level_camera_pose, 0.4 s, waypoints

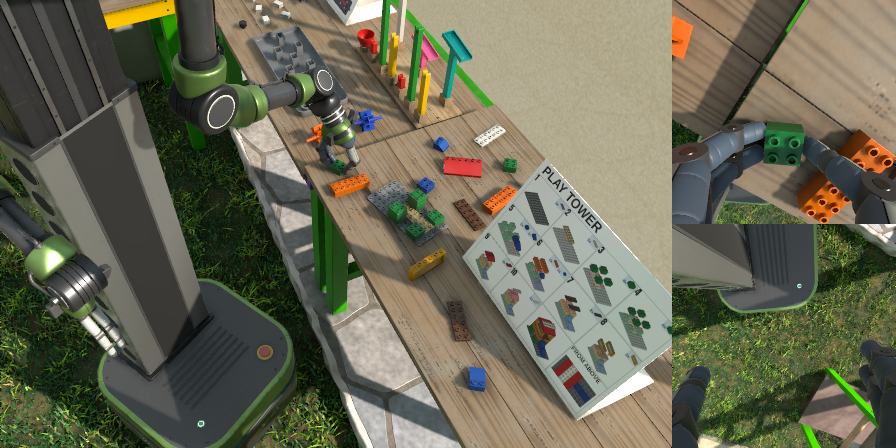R -486 1096 606, 0 100 0, 80 0 -60, 126, tips 0 -75 146, 12 74 147, -12 74 147. L 7 1162 1108, 0 100 0, 81 0 -58, 30, tips 0 23 146, 12 -24 147, -12 -24 147. Base. Camera 1942, 0 79 62, 100 0 0
R378774401500600500580500440126t500500500i500500500m500500500 L502791527500600500581500442030t500500500i500500500m500500500 B500500500

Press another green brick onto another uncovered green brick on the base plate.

R379774401 L502791527500600500581500442010t500470485i500525490m500524490
